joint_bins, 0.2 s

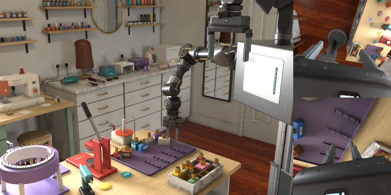R joints 61 85 -114 104 -38 -13 39, 246 -573 130, 0 0 -100, -90 44 1, 40. L joints 161 16 -122 105 -65 63 -160, 400 149 724, 0 0 -100, 45 -89 0, 110. Torso joints 914. Base. Camera 981 989 881, -33 -90 -28, -94 35 -1

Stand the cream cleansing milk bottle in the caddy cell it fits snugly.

120 129 127 97 139 152 108 92 128 128 128 128 128 128 128 255 128 128 128 128
